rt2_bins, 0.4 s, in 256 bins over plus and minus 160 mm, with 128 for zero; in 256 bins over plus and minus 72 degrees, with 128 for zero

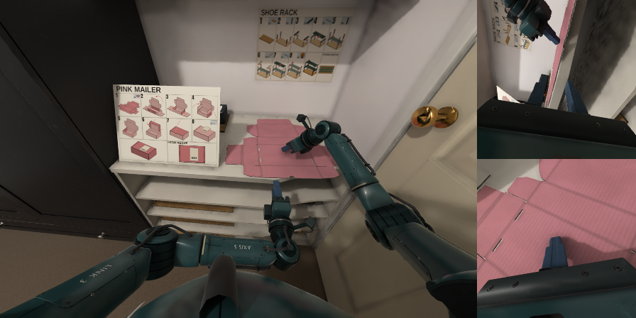R 668 -258 779, 56 37 -74, 57 -82 2, 0. L 462 -164 762, 99 -15 0, 0 -1 -100, 35. Base. Head -5 40. Camera 113 -6 1198, 76 -6 -64, -8 -100 0

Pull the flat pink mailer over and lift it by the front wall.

0 75 133 128 128 128 128 255 128 128 128 128 128 128 174 128 128 128 128 128
